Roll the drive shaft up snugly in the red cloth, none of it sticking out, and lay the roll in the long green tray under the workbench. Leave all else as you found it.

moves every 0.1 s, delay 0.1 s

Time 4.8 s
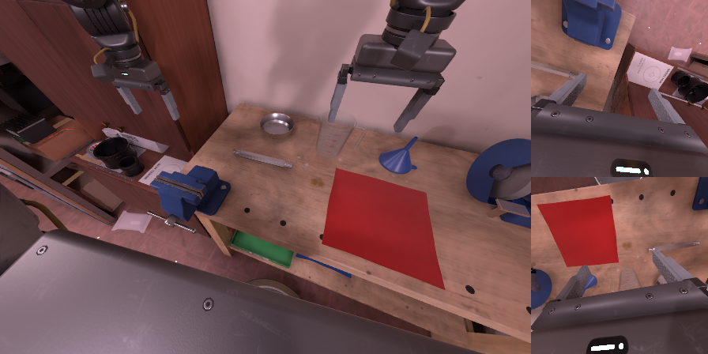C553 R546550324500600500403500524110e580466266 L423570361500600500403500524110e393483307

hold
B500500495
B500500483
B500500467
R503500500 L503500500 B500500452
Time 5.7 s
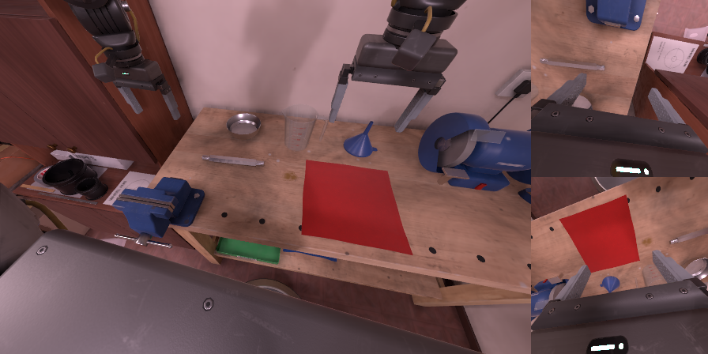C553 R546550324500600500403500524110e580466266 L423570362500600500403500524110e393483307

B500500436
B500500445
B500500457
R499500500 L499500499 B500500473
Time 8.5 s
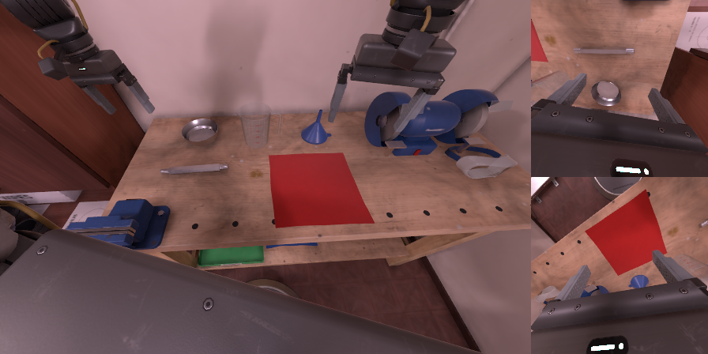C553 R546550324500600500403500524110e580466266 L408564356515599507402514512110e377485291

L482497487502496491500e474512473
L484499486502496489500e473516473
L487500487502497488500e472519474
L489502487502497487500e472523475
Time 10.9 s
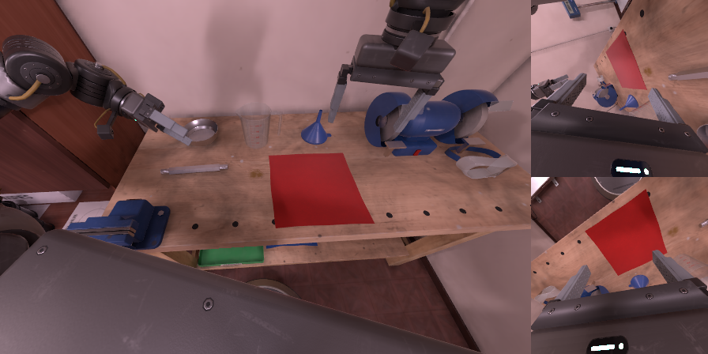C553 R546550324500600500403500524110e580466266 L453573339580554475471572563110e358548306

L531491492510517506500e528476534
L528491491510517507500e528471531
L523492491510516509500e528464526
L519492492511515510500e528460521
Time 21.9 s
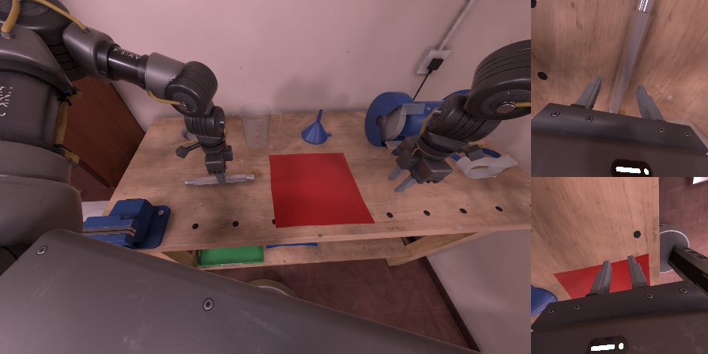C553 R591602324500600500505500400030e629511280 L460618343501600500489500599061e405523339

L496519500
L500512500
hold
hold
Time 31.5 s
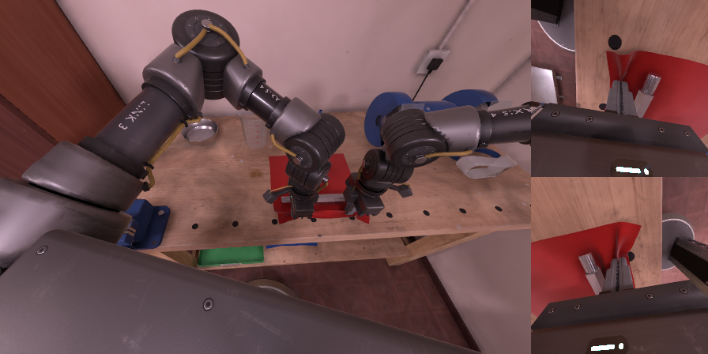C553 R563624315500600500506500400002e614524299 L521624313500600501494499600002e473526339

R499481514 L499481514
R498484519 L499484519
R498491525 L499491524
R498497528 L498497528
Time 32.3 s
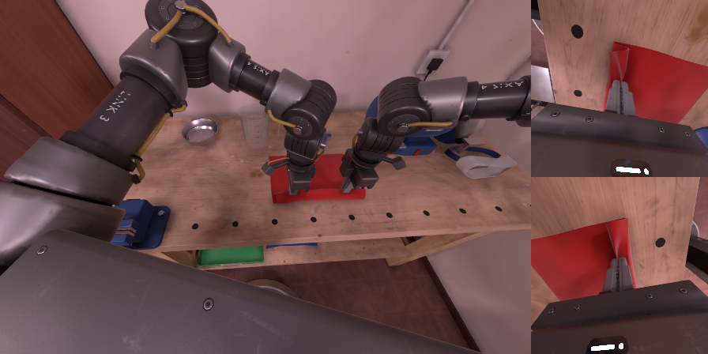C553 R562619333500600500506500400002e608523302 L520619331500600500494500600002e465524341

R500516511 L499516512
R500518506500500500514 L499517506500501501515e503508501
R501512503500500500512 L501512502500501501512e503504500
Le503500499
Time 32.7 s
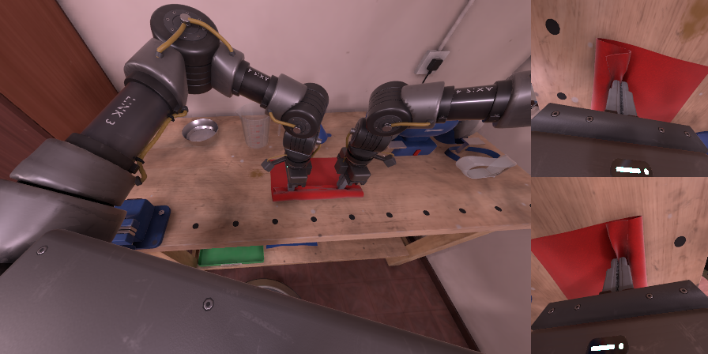C553 R562624337500600500506500400014e605526304 L520624335499600500495500600007e466527341

hold
R499497499501500500506 L499497498500500500506
R500492501 L499492501
R500485503500500500514 L500485504500500500514
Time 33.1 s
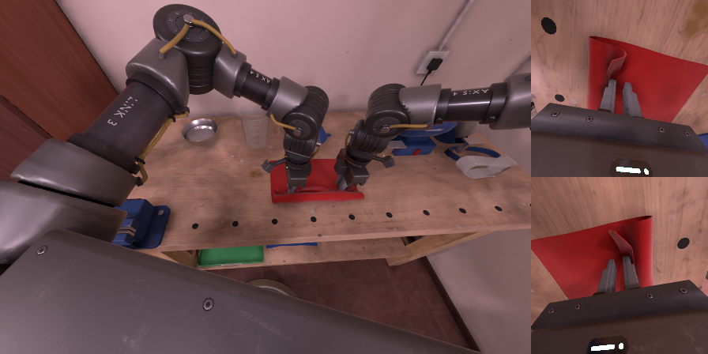C553 R562623338500600501506501400014e606525304 L520623335499600500495500600015e466526342

R500475502 L501475502
R499469499501500500516 L501470499501500500516
R498473491507500500500 L502473492507500500500
R496482485513500500514 L505482485513500500514
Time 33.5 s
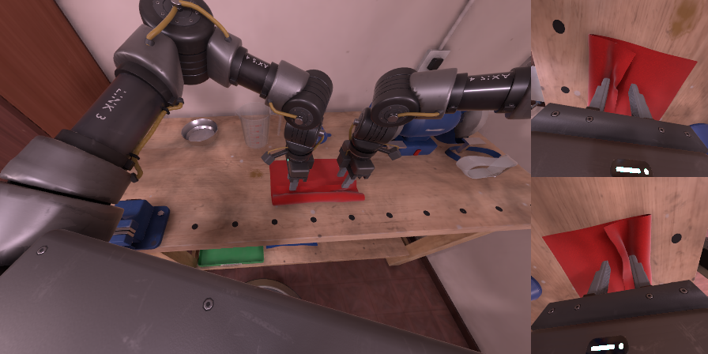C553 R562613338500600502506502400044e607518301 L520613335499600501495499600044e465518339

R494493479517500501500 L509492479518500501500e532479479
R493502476519500502500 L511501477519500501500e545478470
R494512482519500502500 L509512483519500501500e549489470
R495520491516500501500 L506520492517500501500e544505477
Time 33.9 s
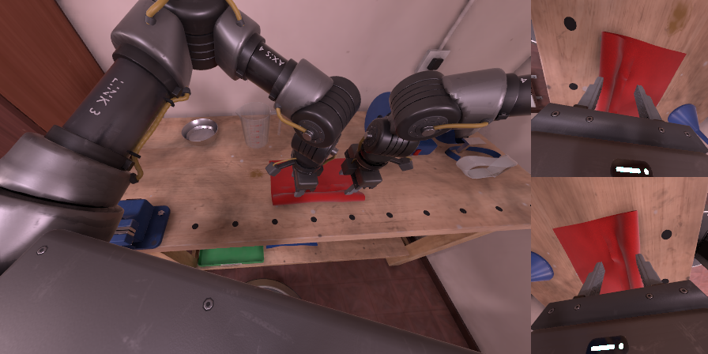C553 R559611330498596526506526404056e613518297 L523611327498597526495474596056e480511330

R496524498511500501500 L503524498511500501500e532515487
R497522501506500500490 L500523501505500500490e518516495
R500517501502500500500 L499517501502500500500
R500511500 L499511499
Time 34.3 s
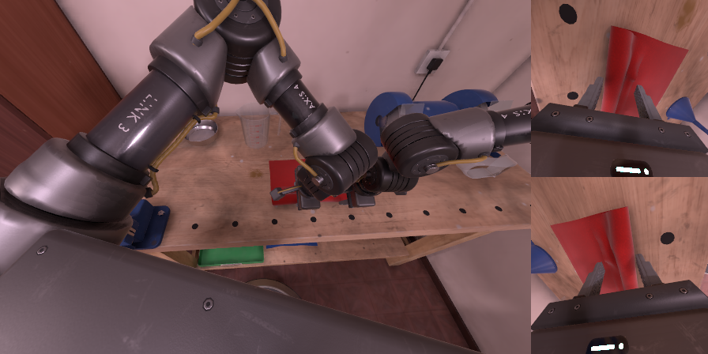C553 R558620328498592539505540408054e612526300 L524620326497592539495461592056e490517326

R500505499 L500505499
hold
hold
hold
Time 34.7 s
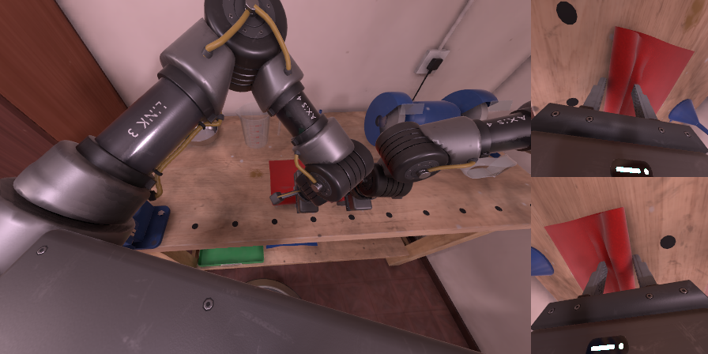C553 R558622328498592540505540408046e612527301 L524622326497592539495461592046e490518326

R500500500
hold
hold
R500502500499500500460 L500500500499500500508
R500504500498500500460 L500501500498500500500
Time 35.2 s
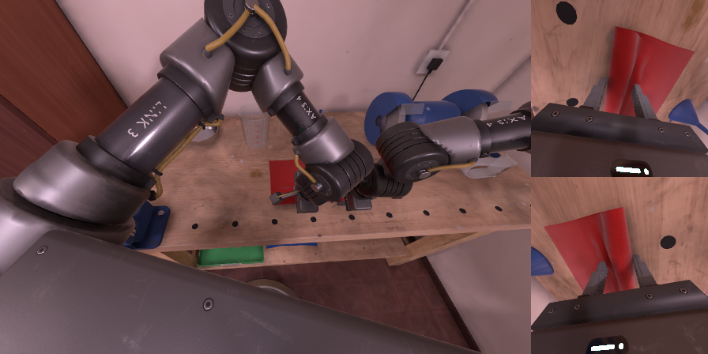C553 R558622328498592539505539408046e613527301 L524622326497592539495461592046e490518326

R500504500498500500460 L500500500
R500503501498500500500 L500499501
R500501501493500499468e496494501 L500498501
R500499501484500499500 L500498502
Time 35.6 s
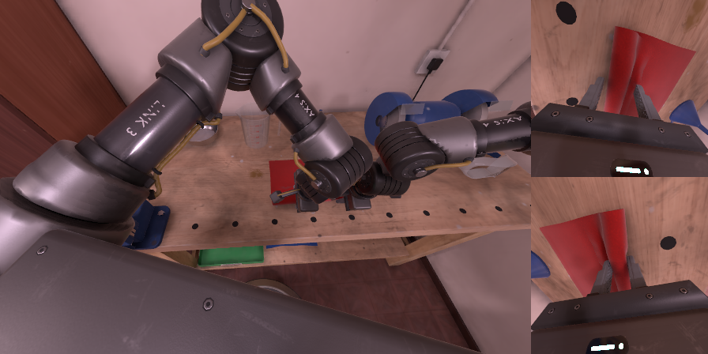C553 R558623328498594534505534406027e612527301 L524622326497593538495462593054e489518327

R500499502472500498500 L499499503
R500498503463500497500 L499500505
R500498504459500497500 L499501505
R499498503459500498500 L499501505500500500489
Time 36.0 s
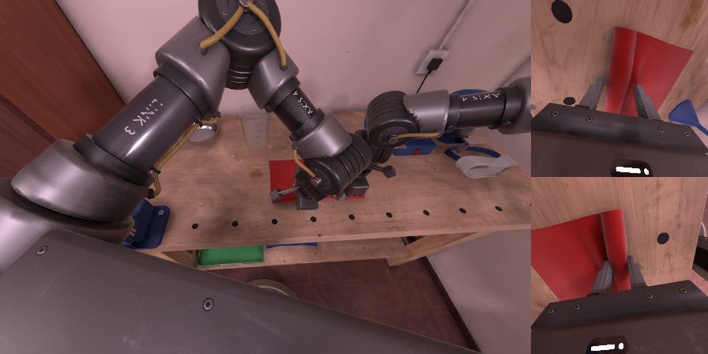C553 R559623330502599488506488401027e602526306 L524622328497593538495462593054e488518327

R498498501467500499500e442509524 L499501503
R498497501477500499514 L500502502500500500460
R499497501488500499510 L500503500500500500460
R499497501496500500512 L500503500500500500490
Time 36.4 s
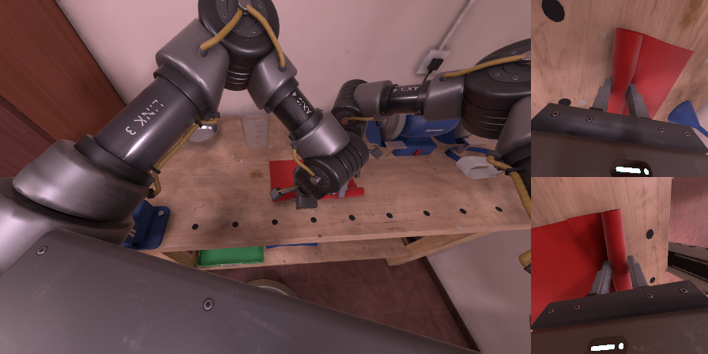C553 R558622330503589454505454411041e583529313 L524623329497593538495462592027e488519328

R500495502502500500500 L501503499500500500490
R501494503506500500517 L501503500498500500490
R501496503515500501500e532485488 L500502500492500499490
R501499502526500501500e550483480 L500502500483500499500
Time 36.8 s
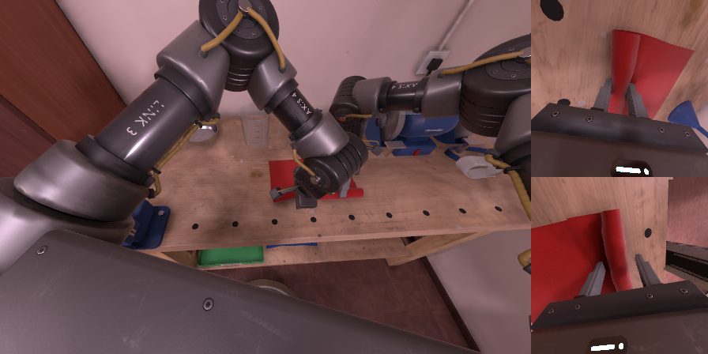C553 R558621331503592462506462408054e588526311 L524623329498594535495465594027e486519329

R500501502537500502500 L500501501471500499500
R499502503543500503500 L500500502462500498500
R498502504541500504500 L500499503458500497500
R498502505534500503489 L500498504459500497500
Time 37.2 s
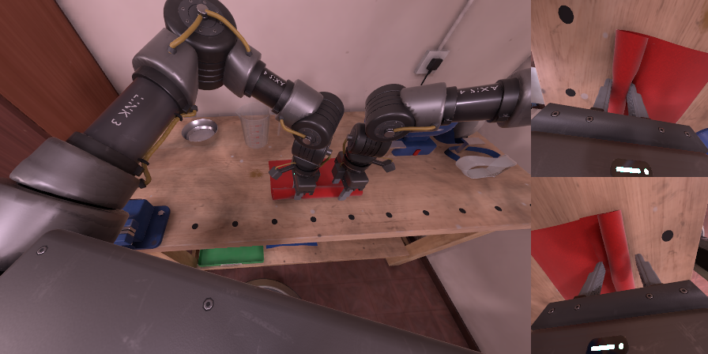C553 R558621332499599516506516401054e608523302 L524623330499599488494512599027e469526340

R499504505523500502500e510506496 L500498503467500497500e491522508
R500505504513500501460e502505500 L500499502476500498515
R501504502506500500460e501505501 L500498500487500499510
R500503500502500500490 L500497500496500500515
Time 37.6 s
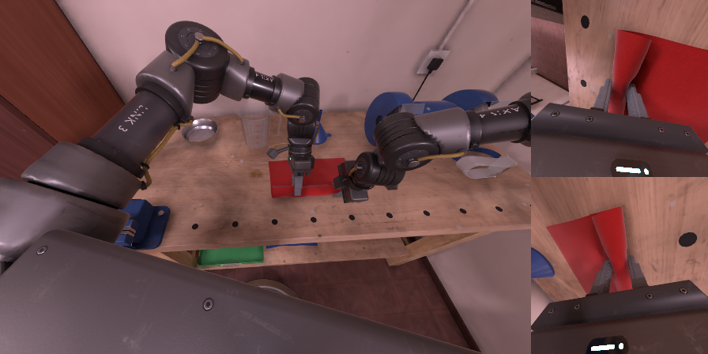C553 R558623333498592538506538408028e611525301 L524622331502588453495547588029e467533342

R500503500500500500490 L500495501502500500500
R500504500498500500490 L500494503506500500517
R500503501491500499490 L500495503516500501500
R501503502482500499500 L500499502527500502500
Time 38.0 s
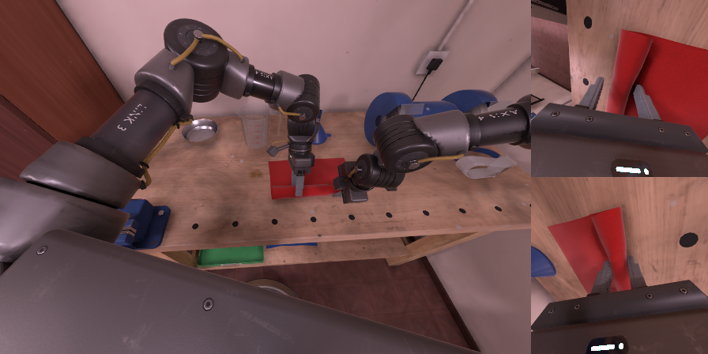C553 R558623334498594535505535407027e611526301 L524620332502593462495538592054e467529342

R501503502471500498500 L500502502537500502500
R501502502463500497500 L500502503542500502500e525473482
R501501502459500497500 L500502504539500502500
R500501502459500498500e436507527 L500503505533501502489
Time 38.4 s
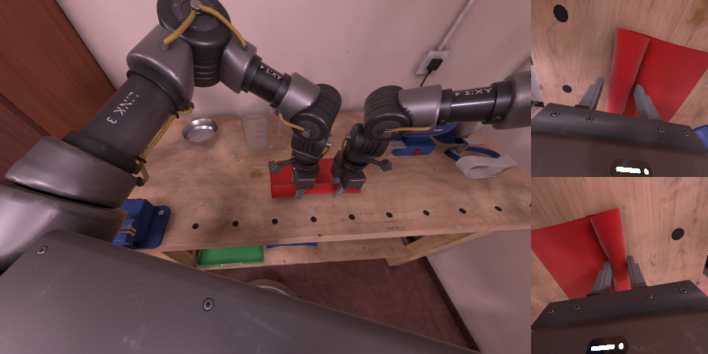C553 R558622335501599490506490401027e600525307 L524621333499599515494485599054e475520336

R499500502466500498500 L500504506523501501500
R498499503475500499515 L500504505514500500460
R498499501486500499510 L499504503506500500460
R498497501495500500515 L500504501502500501490
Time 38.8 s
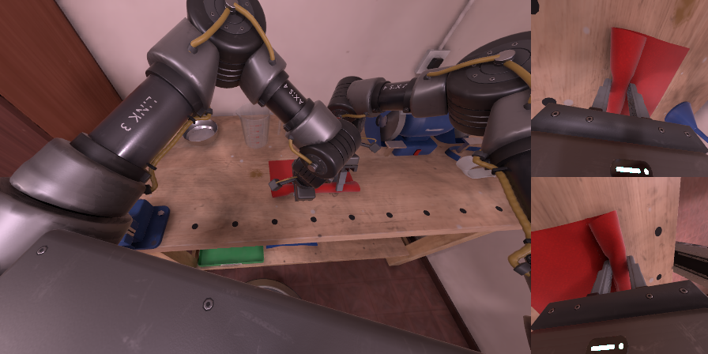C553 R558622336503589454505454411036e577529314 L524622334498593537495463593027e485519330

R499495502501500500500 L500504499500500501490
R500493503504500501517 L500503499499500500490
R501495503514500501500 L500503500492500500490
R501499502525499501500 L500502501484500500500
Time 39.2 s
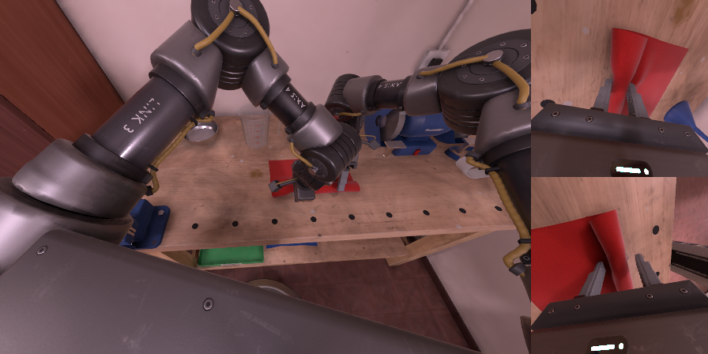C553 R558620336503592461505461408054e582527313 L524623335498594535495465593027e484520331

R501501502536500502500e568483474 L500502501472500499500e461507523
R499502503542500503500 L500501502463500498500
R497501504541500503500 L499500503458500497500
R497502505535500503489 L499500503457500497500
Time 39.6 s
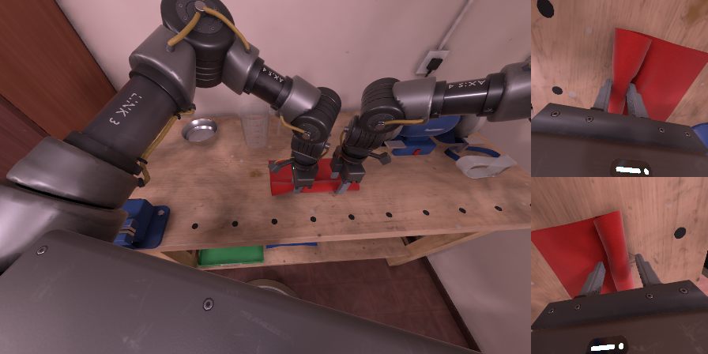C553 R558621338500599514506514401054e605522304 L524622336499600491494509599027e469525340

R499504506524500502500 L500500503464500497500
R500506504514500501460 L501500502474500498514
R501505502506500500460 L501499501486500499510
R500504500502500500463 L501497500495500499515
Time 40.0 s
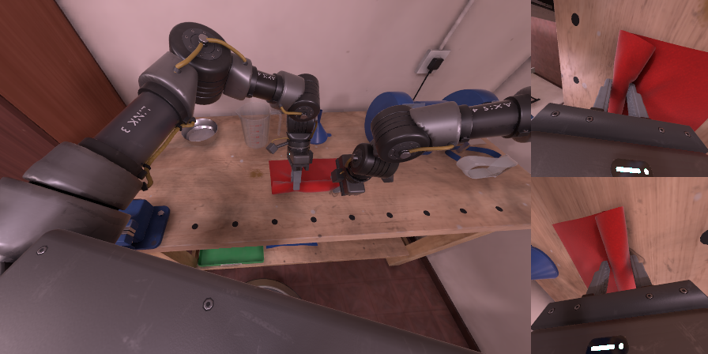C553 R557623339498593537505537407028e609525302 L524622336502589454494546589030e469533341

L500494501501500499500
L500493503505500500517
R501502501493500500500 L500495503514500501500e495482498
R501502501484500499500 L500498502525501501500
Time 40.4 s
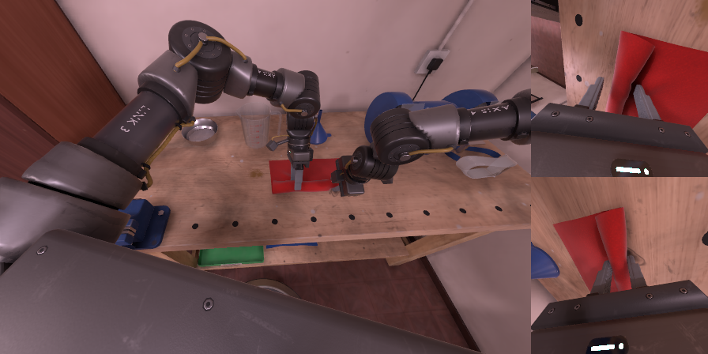C553 R558623339498594535505535407028e610526302 L524620337502592461494539592054e468530341

R501501502472499498500e478493510 L500501501536501502500
R501501502464499497500 L499502503542500502500
R500500503460500497500 L500503504539500502500
R500500501461500498500e433510527 L501502505533500501489
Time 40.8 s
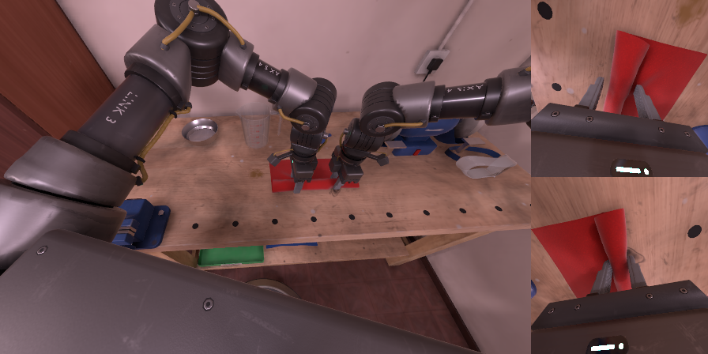C553 R558622341501600491506491401028e597525308 L524621338499599513494487599054e473520337

R499500501466500498500 L501503505524500501500
R499499501474500499500 L500504504515501501500
R497499501484500499500 L500504503508501500500
R497499501493500500500 L499502501503500500500
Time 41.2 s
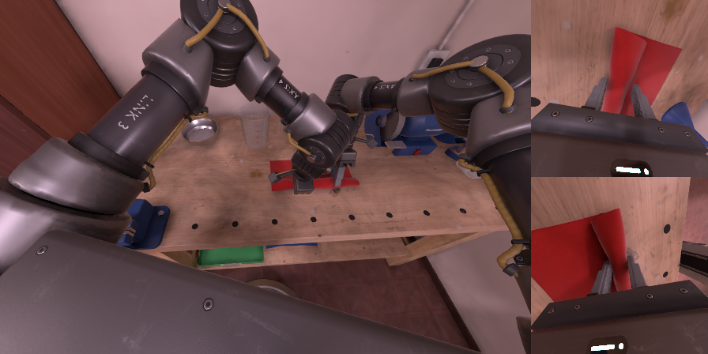C553 R558622341503589455505455411028e570531315 L524622340498593537495463593043e482520332

hold
R500499500 L501500499
hold
hold
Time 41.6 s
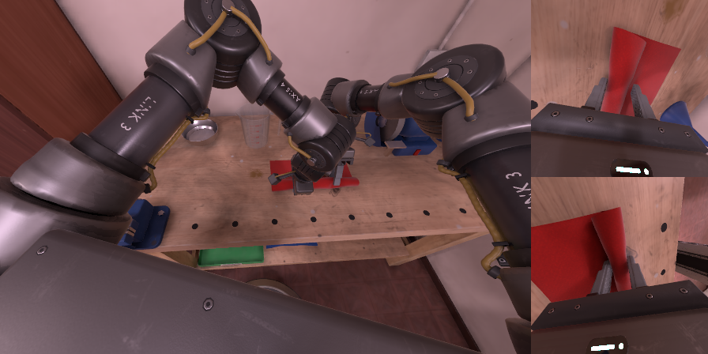C553 R557622341503589454505454412028e568532316 L524622340498593538495462593043e482520332

L499500500
hold
hold
R500499500500500500515 L500500500500500500460
R500498500500500500509 L500502500500500500460
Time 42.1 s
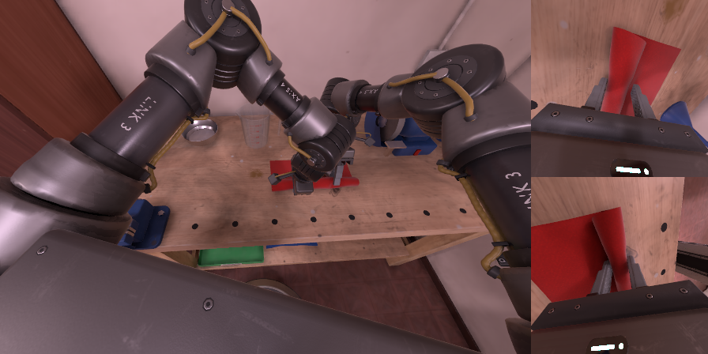C553 R558622341503589454505454412028e568532316 L524622340498593537495463593043e482520332

R500496500500500500514 L499504500500500500460
R500494502502500500500 L499503500500500500490
R500494502505500500514 L500502500499500500490
R501497501514500501500 L500501500493500500490
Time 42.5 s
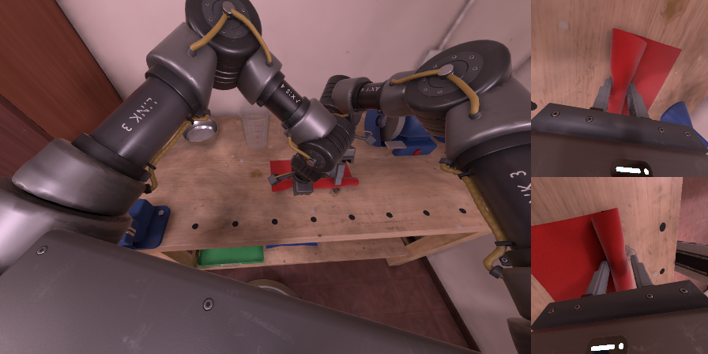C553 R558620342503590456505456410053e570530315 L524623340498593537495463593028e482520333

R501501499524499501500e570479483 L500500499485500500490e479501511
R501501500534500502500 L500499498475500499500
R499501498539500503500 L500498496468500498500
R498501498538500503500 L500498496463500498500e473516516
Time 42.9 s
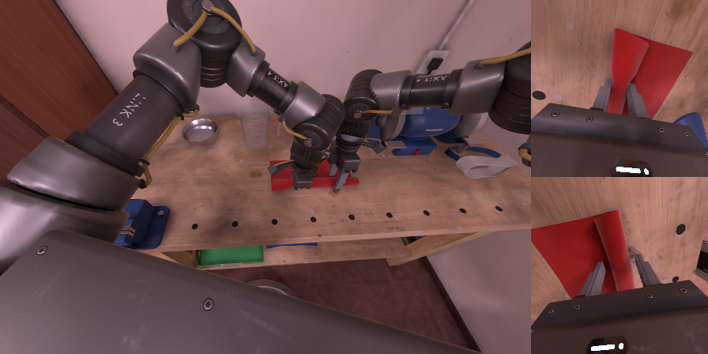C553 R558621341501600497506497400054e598523307 L523623339499600507494493600028e471523339

R498502499535500503489 L500499497460500498500
R499504500527500502500 L501499497464500498500
R500505500517500502460 L500499498472500498515
R500505500508500501460 L500498498483500499509
